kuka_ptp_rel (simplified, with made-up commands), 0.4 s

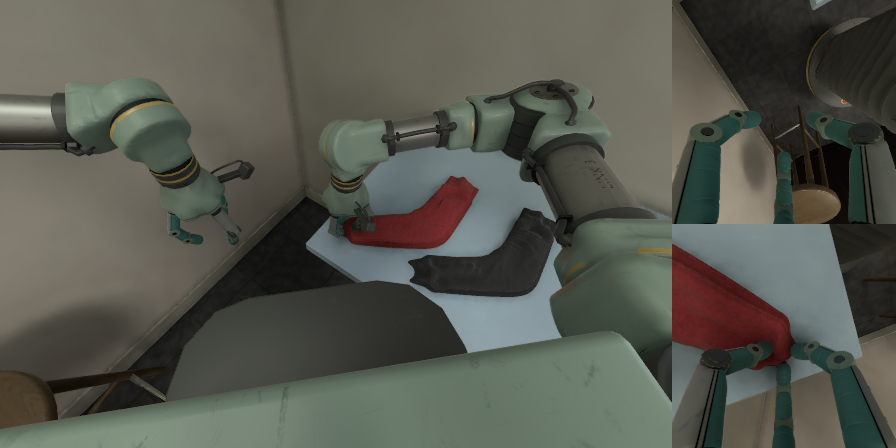R joints 85 26 -100 109 110 -96 35, 438 -79 836, 0 -1 -100, 19 98 -1, 23, tips 0 -24 145, 15 9 146, -15 8 146. L joints 105 42 -109 125 -113 92 -75, 401 177 931, 0 0 -100, -63 -78 0, 60, tips 0 38 147, 33 -19 147, -33 -19 147. Torso joints 342. Base. Head -8 56. Camera 95 -9 1364, 55 -8 -83, -14 -99 0

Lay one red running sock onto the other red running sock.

R: GRIP(15.7)
R: SET_index({index_x -4.2, index_y -2.4, index_z 0.0})
R: SET_middle({middle_x 4.4, middle_y -2.3, middle_z -0.3})
